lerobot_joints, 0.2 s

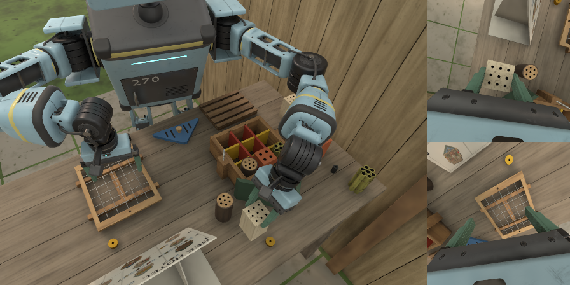R joints 130 45 -95 117 101 -90 72, 437 -182 1000, 0 0 -100, 0 -100 0, 110. L joints 119 29 -91 67 106 -74 -39, 651 150 982, 11 -37 -92, -96 -28 -1, 55. Torso joints 413. Base. Camera 916 -66 1651, -60 20 -77, 29 96 2
{"right_j1.pos": 129.6, "right_j2.pos": 44.7, "right_j3.pos": -95.2, "right_j4.pos": 116.7, "right_j5.pos": 100.9, "right_j6.pos": -89.7, "right_j7.pos": 71.6, "right_grip.pos": 100, "left_j1.pos": 119.1, "left_j2.pos": 29.4, "left_j3.pos": -90.7, "left_j4.pos": 66.7, "left_j5.pos": 106.0, "left_j6.pos": -73.5, "left_j7.pos": -38.6, "left_grip.pos": 50, "t1.pos": 413.4, "forward.pos": 0.0, "left.pos": 0.0, "turn_left.pos": 0.0}

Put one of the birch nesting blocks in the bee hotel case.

{"right_j1.pos": 129.7, "right_j2.pos": 44.7, "right_j3.pos": -95.2, "right_j4.pos": 116.7, "right_j5.pos": 100.9, "right_j6.pos": -89.7, "right_j7.pos": 71.6, "right_grip.pos": 100, "left_j1.pos": 120.1, "left_j2.pos": 33.2, "left_j3.pos": -88.5, "left_j4.pos": 69.6, "left_j5.pos": 108.5, "left_j6.pos": -79.0, "left_j7.pos": -47.3, "left_grip.pos": 42, "t1.pos": 413.4, "forward.pos": 0.1, "left.pos": 0.0, "turn_left.pos": 0.0}
